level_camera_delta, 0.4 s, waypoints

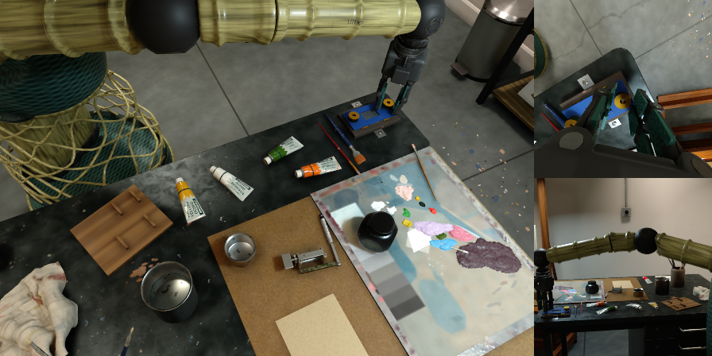R 303 683 690, 0 100 1, 94 0 -35, 31. Base. Camera 1430, 1 83 56, 100 -1 0

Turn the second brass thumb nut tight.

R499500500500402499500 B500500500
